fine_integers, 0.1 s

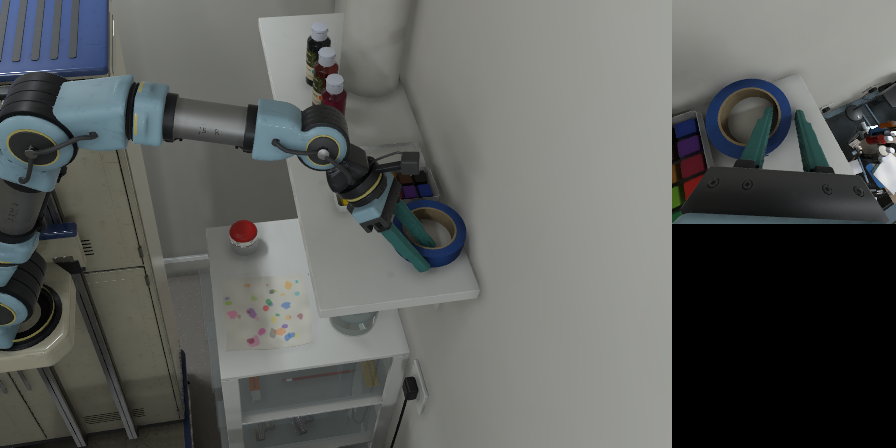R 814 -306 20, 61 -32 -73, -46 -89 1, 32. Camera 512 -909 860, 17 62 -77, 98 -19 6
81425,-30635,1992,26859,-6516,10617,3225

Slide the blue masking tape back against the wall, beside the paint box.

81415,-30657,1976,26853,-6536,10614,4191
